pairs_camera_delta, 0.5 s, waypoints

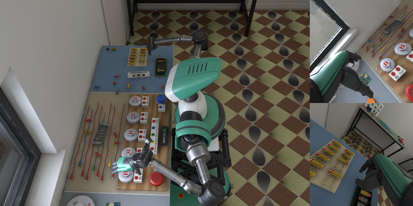R -35 -375 2236, 1 58 82, 6 -81 58, 10, tips 15 29 125, 15 64 125, 6 44 74, -10 40 66, -21 40 58. L -130 322 1457, 3 64 77, 95 22 -22, 96, tips 15 12 123, 21 -106 124, 4 -106 125, -13 -107 122, -28 -104 102. Base. Camera 1563, -4 -64 -77

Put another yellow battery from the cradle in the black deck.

R: position x=-120 y=+1 z=+56 rotation rx=-4.2 ry=-2.4 rz=+1.5 grip=+1 thumb thumb_x=+0 thumb_y=+0 thumb_z=+0 index index_x=+0 index_y=+1 index_z=+0 middle middle_x=-1 middle_y=+0 middle_z=+0 ring ring_x=+0 ring_y=+0 ring_z=+0 little little_x=+0 little_y=-1 little_z=+2 | L: position x=+1 y=+0 z=+0 rotation rx=+0.2 ry=-0.1 rz=-0.2 | base forward=+0 left=+0 turn_left=+0.0
